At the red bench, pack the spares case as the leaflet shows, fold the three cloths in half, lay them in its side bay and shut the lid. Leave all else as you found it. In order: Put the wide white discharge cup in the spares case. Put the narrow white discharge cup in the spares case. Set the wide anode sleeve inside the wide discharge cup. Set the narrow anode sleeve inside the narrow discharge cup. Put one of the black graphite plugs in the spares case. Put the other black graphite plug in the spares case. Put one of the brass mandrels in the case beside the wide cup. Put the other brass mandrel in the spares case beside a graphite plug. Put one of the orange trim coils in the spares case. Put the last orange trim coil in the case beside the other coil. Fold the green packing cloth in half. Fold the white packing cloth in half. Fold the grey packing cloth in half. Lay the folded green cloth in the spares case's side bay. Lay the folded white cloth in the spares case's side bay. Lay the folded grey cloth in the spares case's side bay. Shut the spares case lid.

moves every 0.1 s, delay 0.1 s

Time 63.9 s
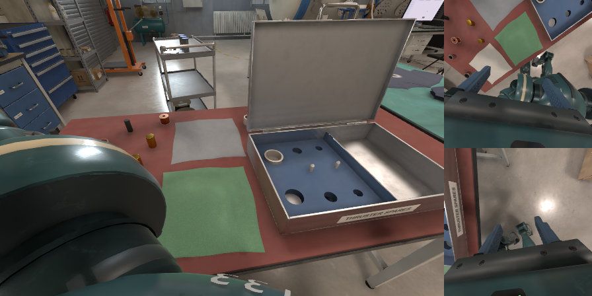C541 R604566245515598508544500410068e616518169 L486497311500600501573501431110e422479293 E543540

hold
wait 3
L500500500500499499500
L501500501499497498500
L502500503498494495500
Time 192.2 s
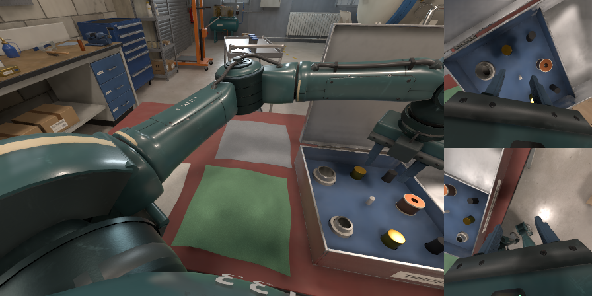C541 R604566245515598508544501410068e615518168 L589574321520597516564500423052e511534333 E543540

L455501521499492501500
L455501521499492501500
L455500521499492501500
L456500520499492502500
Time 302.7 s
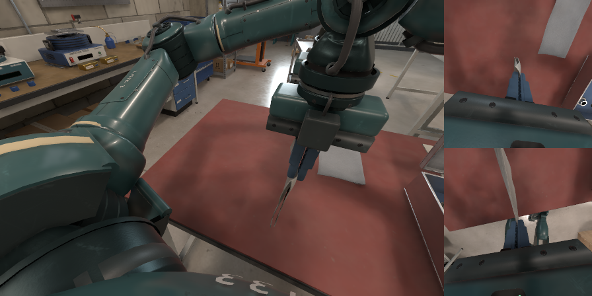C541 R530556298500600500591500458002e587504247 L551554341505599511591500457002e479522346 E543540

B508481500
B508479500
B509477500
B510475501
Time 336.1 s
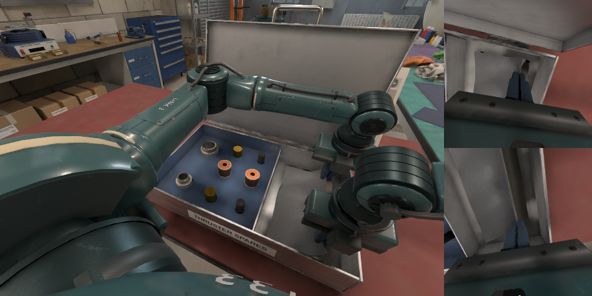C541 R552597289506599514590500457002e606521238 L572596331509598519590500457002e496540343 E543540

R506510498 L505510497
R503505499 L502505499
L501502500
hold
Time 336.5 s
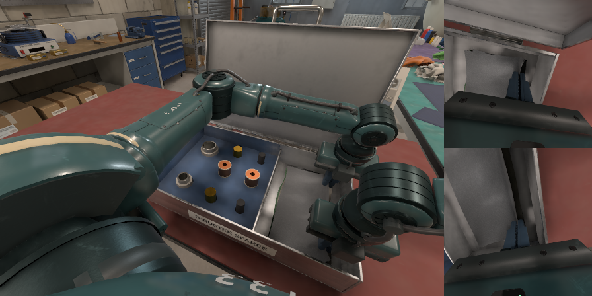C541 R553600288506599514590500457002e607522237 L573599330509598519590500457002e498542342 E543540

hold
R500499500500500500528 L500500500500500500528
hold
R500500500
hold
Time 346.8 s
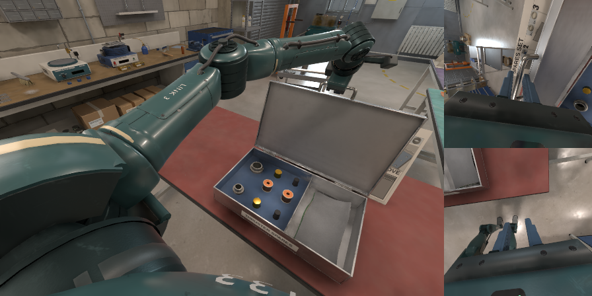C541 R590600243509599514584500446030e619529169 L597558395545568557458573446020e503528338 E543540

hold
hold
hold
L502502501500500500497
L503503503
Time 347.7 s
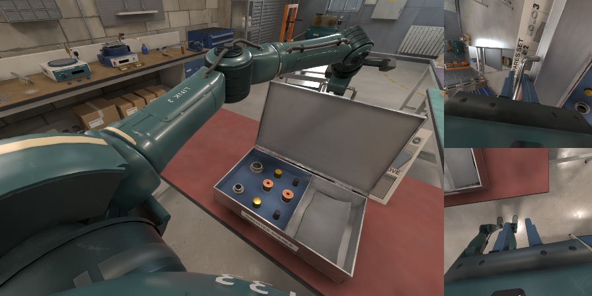C541 R590600243509599514584500446030e619529169 L598560397545568557458573446017e505529337 E543540

L500500500500500500496
hold
hold
L500500500500500500497
hold
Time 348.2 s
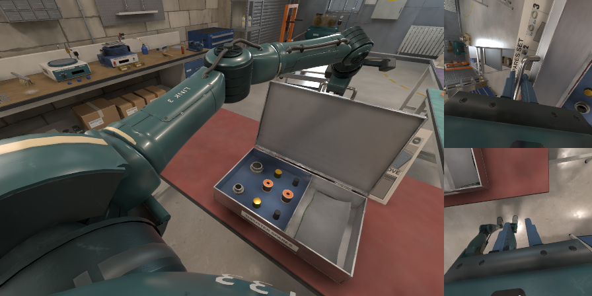C541 R590600243509599514584500446030e619529169 L598560397545568557458573446010e505529337 E543540

L500500500500500500497
hold
hold
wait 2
L498499497
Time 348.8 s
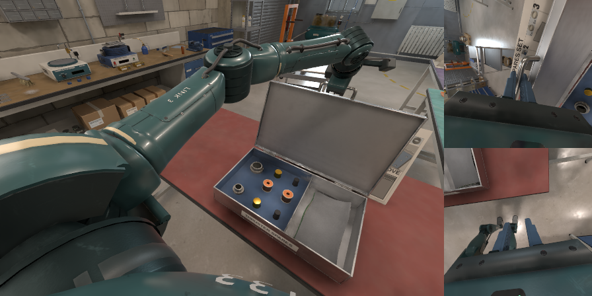C541 R590600243509599514584500446030e619529169 L598560396545568557458573446010e505529337 E543540

L495498493
L490497487500500501500
L487496483499500501500
L484497480
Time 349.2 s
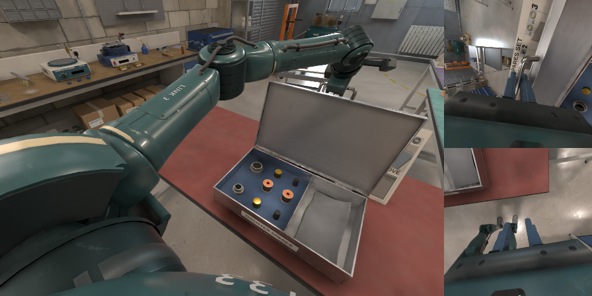C541 R590600243509599514584500446030e618529169 L595559393545569557458573446010e499527340 E543540

L482497478499500502500
L481498476498500502500e478490507
L481499476
L480500475498501502500
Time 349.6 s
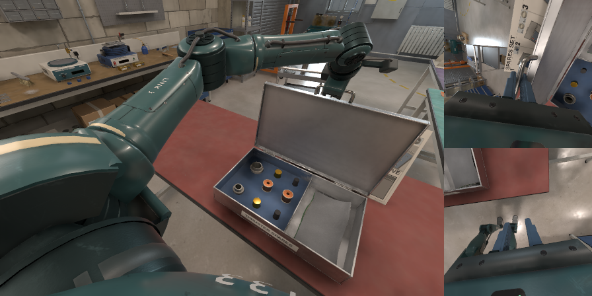C541 R590600243509599514584500446030e619529169 L589558385544570556457571444010e492525343 E543540

L480501476
L481502476498500502500
L481503477
L481504477499500502500e484494502
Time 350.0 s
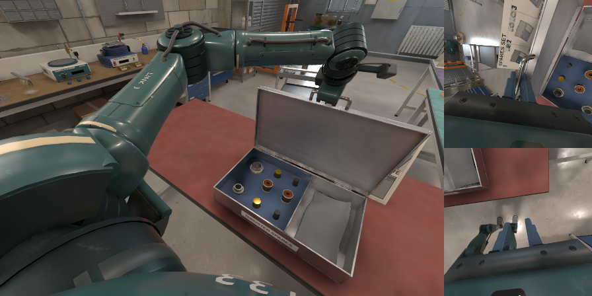C541 R590600243509599514584500446030e618529169 L580559373543572554456569443010e481523346 E543540

L481505477499500502500
L480506477498500502500
L480507477
L481508478499500502500
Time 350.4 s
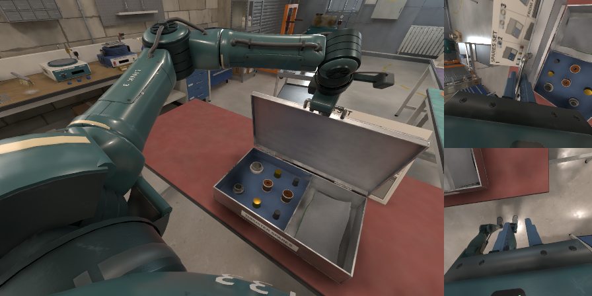C541 R590600243509599514584500446030e618529169 L572561363542574553455567441010e475522347 E543540

L481509478499500502500
L483509481499500502500
L486508484499501502500
L489506488
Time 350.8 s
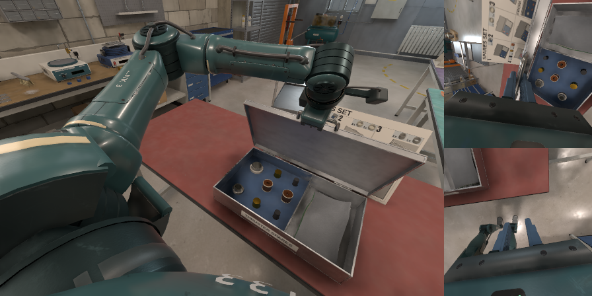C541 R590600243509599514584500446030e618529169 L566565355540575552454566440010e472523347 E543540

L491505491499500501500
L495502496
hold
hold
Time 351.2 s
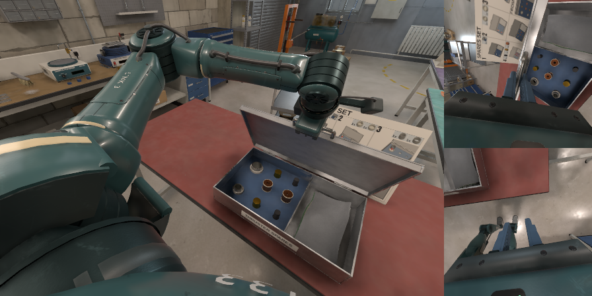C541 R590600243509599514584500446030e618529169 L563568351540577550453564439010e470524348 E543540

L496501497
L492504493500500501500
L489508489e496499500
L487510486499500501500e495499500
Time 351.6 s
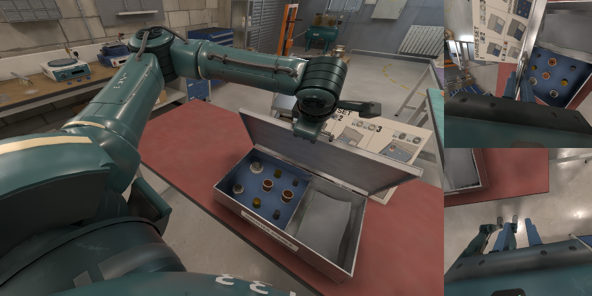C541 R590600243509599514584500446030e618529169 L560570348540577550453564439010e469524348 E543540

L485513483499500502500
L484515482499500502500
L483518481499501502500
L483520481499501502500
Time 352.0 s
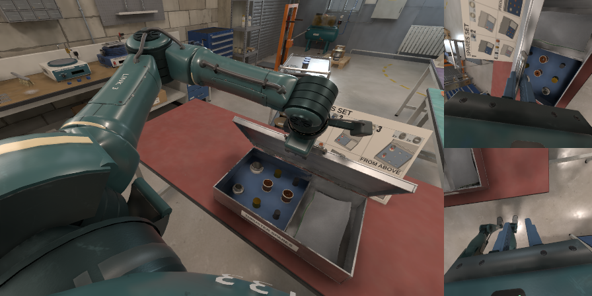C541 R590599243509599514584500446030e618529169 L554577340539579548452562438010e468526348 E543540

L483522481499500502500
L483523481499500502500
L484525482498500502500
L484526483498500502500
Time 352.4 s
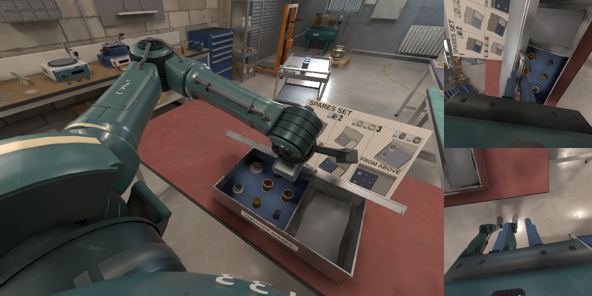C541 R590599243509599514584500446030e618529169 L548587332537580547451560436010e468530349 E543540

L485527484499501502500e504510501
L486527485499501502500e506510500
L487528486499500502500
L487530486498500503500
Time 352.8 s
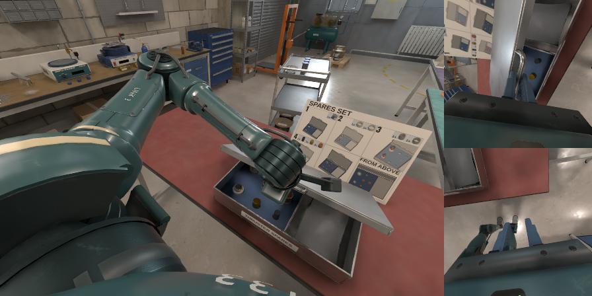C541 R590600243509599514584500446030e618529169 L543599325536582545450558435010e470536350 E543540

L488530487
L489530488499501502500
L490530490499501502500
L491529491498500503500
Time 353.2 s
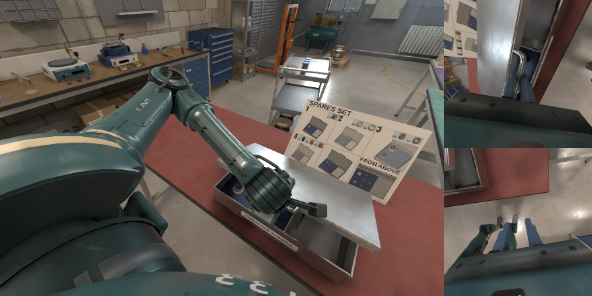C541 R590600243509599514584500446030e618529169 L539612320535583543449555434010e472544350 E543540

L493527492e507514499
L493527493499501502500e507512498
L494525494499501502500
L495524495
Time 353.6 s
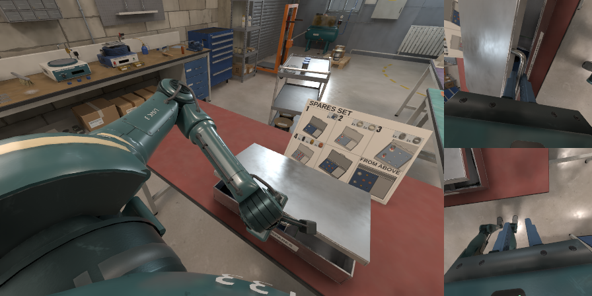C541 R590600243509599514584500446030e618529169 L537623318533585541448553433010e474550349 E543540

L496521496499501502500
L496519496499501502500
L497517497
L497515497
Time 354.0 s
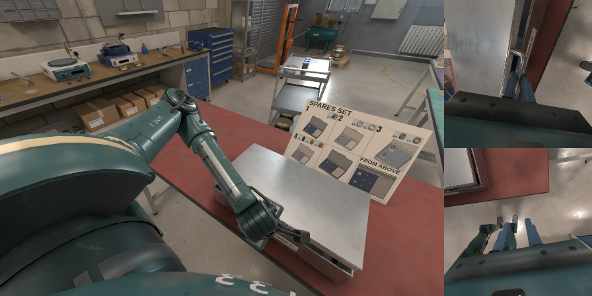C541 R590600243509599514584500446030e618529169 L536631317533586540448552432010e475555348 E543540

L497512498500501502500
L498510498
L498509498499500502500
L498507498
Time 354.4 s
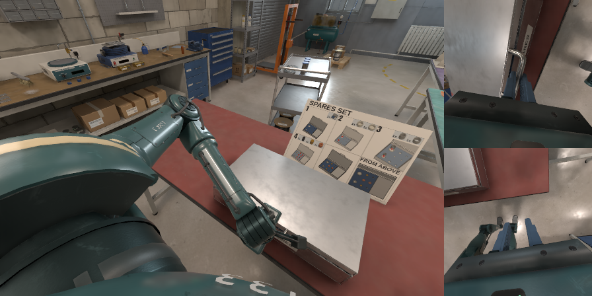C541 R590600243509599514584500446030e618529169 L535636316532586540448551431010e475558347 E543540

L498504498
hold
hold
L498502499500501501495
L499504499
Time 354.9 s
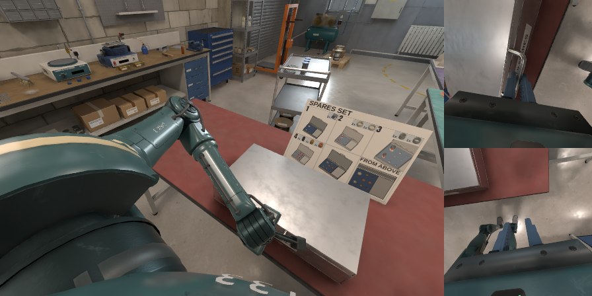C541 R590600243509599514584500446030e618529169 L535636316531586539448550431010e475558347 E543540

L499505499
L499507499
L498508499
hold
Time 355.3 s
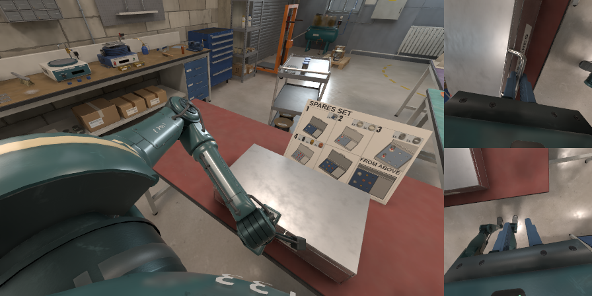C541 R590600243509599515584500446030e619529169 L536637317532586540448551432009e475559347 E543540

L498509499
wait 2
L499504499
L499501499499501502510
L499501500499501502508
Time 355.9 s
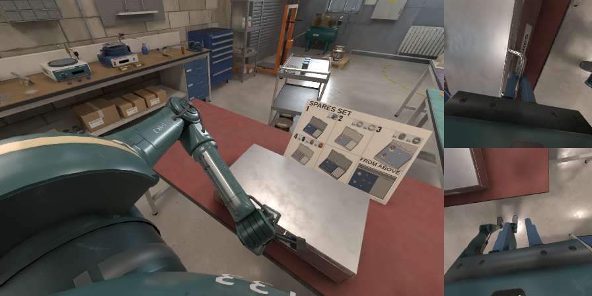C541 R590600243509599514584500446030e618529169 L535636316532586540448551432010e475559347 E543540

L500500500
hold
R500500500500500500540 L500499500
R500500500500500500540 L498495498
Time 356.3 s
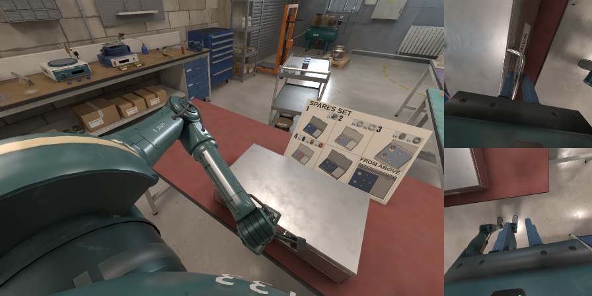C541 R590599243509599514584500446030e619529169 L535636316531587539447550432017e475558347 E543540

R500500500500500500540 L496490495e502493501
R500500500500500500540 L494483492
R500500500500500500540 L493478490
R500500500500500500540 L491473489497500502500
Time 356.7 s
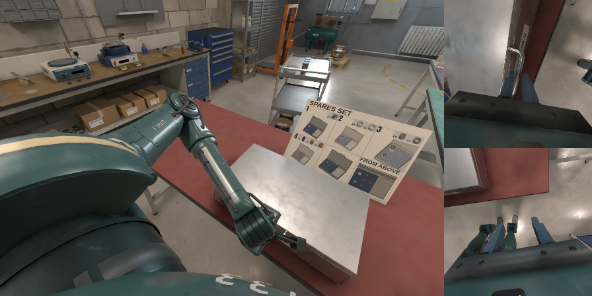C541 R590599243509599515584500446065e618529169 L533631314531587539447550432017e475555348 E543540

R500500500500500500540 L490469489494500505500
L493467492492500508500
L496466495490500509540
L498466498489500509540
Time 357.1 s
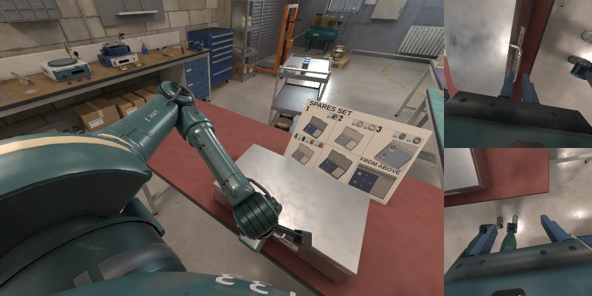C541 R590599243509599515584500446101e619529169 L530618310524592531443539428017e472546350 E543540

L499467499489500509540
L499472500489499509540e494478499
L500477501489499509540
L500483501491500507540
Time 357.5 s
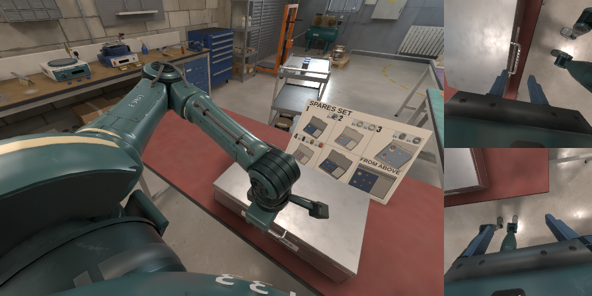C541 R590599243509599514584500446109e619529169 L530606309513598517440522423047e469538350 E543540

L500489500494500504540
L500495499498500502540
L500499500500500501536
hold
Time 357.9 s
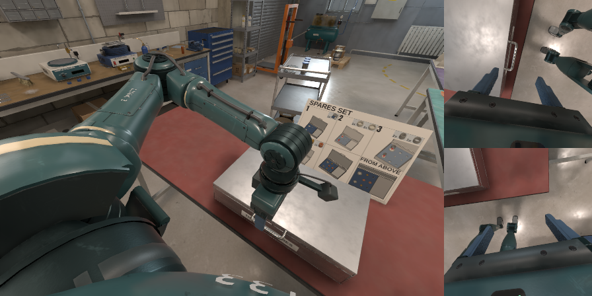C541 R590599243509599515584500446109e619529169 L530600309507599508439510422087e468535350 E543540

hold
hold
hold
hold
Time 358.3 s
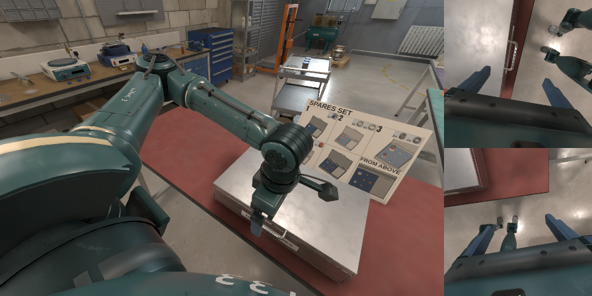C541 R590599243509599515584500446109e618529169 L530600309506599508439511422110e468535350 E543540

L500501500
hold
hold
hold
hold
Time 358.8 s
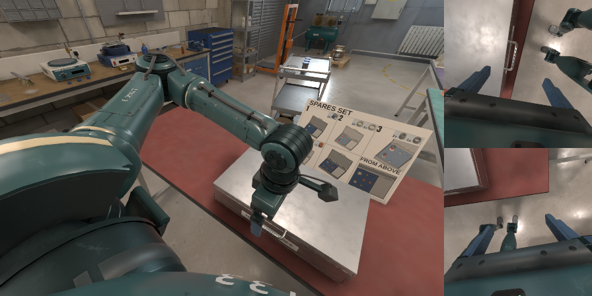C541 R590599243509599515584500446109e618529169 L530600309506599508439511422110e468535350 E543540

hold
hold
hold
hold
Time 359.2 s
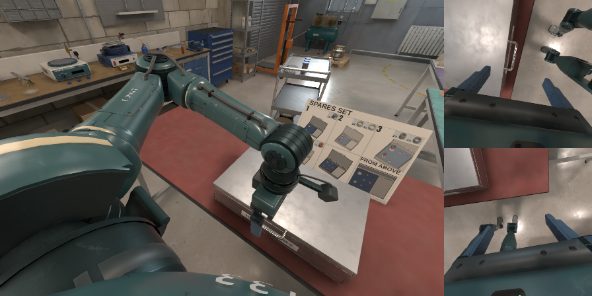C541 R590599243509599515584500446109e618529169 L530600309506599508439511422110e468535350 E543540

hold
hold
hold
hold
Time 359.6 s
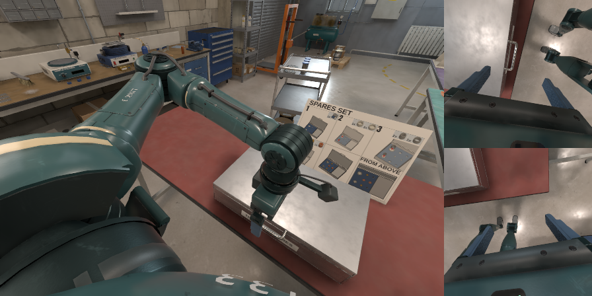C541 R590599243509599515584500446109e618529169 L530600309506599508439511422110e468535350 E543540

done
